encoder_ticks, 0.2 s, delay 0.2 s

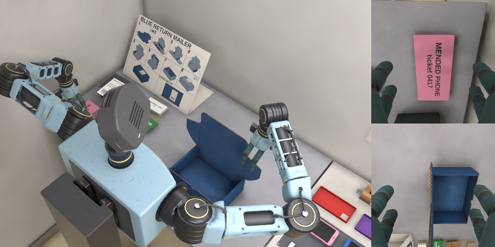R joints 79 50 -67 106 90 -101 -124, 462 -185 273, 1 10 -99, -100 2 0, 102, tips 19 -59 132, 19 59 131, -19 59 132, -19 -59 132. L joints 44 106 -80 90 103 -55 -108, 274 616 89, 0 0 -100, -1 100 0, 103, tips 19 59 132, 19 -60 132, -19 -60 132, -19 60 132. Torso joints 802. Base. Camera -309 -546 1410, 48 43 -77, 66 -75 0
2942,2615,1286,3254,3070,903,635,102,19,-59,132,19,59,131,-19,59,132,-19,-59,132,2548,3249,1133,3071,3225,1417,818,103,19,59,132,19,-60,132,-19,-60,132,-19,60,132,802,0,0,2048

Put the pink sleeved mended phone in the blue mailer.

2942,2617,1287,3257,3071,903,636,69,19,-42,131,19,41,131,-19,42,131,-19,-42,131,2524,3121,1119,2952,3213,1459,817,78,19,52,133,19,-50,133,-19,-50,133,-19,50,133,802,0,0,2048
